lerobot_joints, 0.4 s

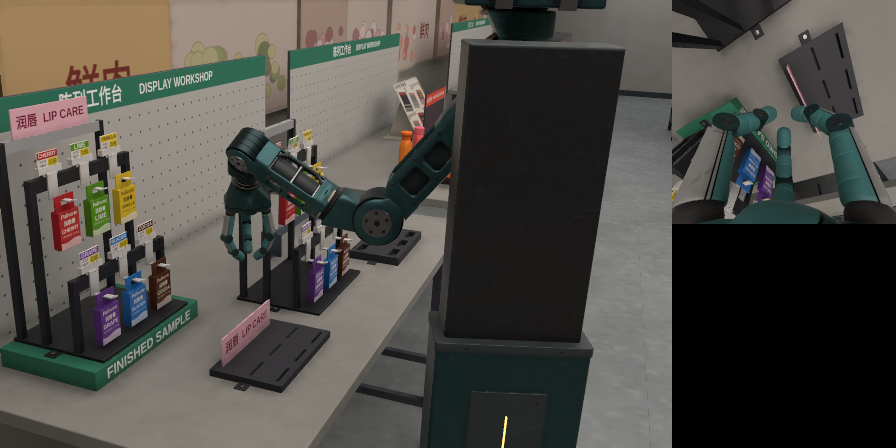R joints -84 30 92 -42 -101 -126, 211 454 190, 6 -1 -100, -97 -22 -6, 22, tips 0 -19 153, 16 9 153, -17 10 152. Torso joints 803. Base. Camera -1119 249 700, 95 2 -32, 3 -100 3
{"j1.pos": -83.8, "j2.pos": 30.0, "j3.pos": 91.5, "j4.pos": -41.9, "j5.pos": -101.5, "j6.pos": -125.8, "grip.pos": 15, "thumb_x.pos": 0.0, "thumb_y.pos": -19.1, "thumb_z.pos": 152.6, "index_x.pos": 16.3, "index_y.pos": 9.4, "index_z.pos": 152.8, "middle_x.pos": -17.0, "middle_y.pos": 9.8, "middle_z.pos": 152.5, "t1.pos": 803.2, "forward.pos": 0.0, "left.pos": 0.0, "turn_left.pos": 0.0}

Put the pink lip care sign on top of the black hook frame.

{"j1.pos": -88.7, "j2.pos": 26.1, "j3.pos": 81.9, "j4.pos": -39.8, "j5.pos": -96.0, "j6.pos": -110.9, "grip.pos": 15, "thumb_x.pos": 0.0, "thumb_y.pos": -18.8, "thumb_z.pos": 152.5, "index_x.pos": 15.9, "index_y.pos": 9.3, "index_z.pos": 152.7, "middle_x.pos": -16.5, "middle_y.pos": 9.6, "middle_z.pos": 152.4, "t1.pos": 803.3, "forward.pos": 0.0, "left.pos": 0.0, "turn_left.pos": 0.0}
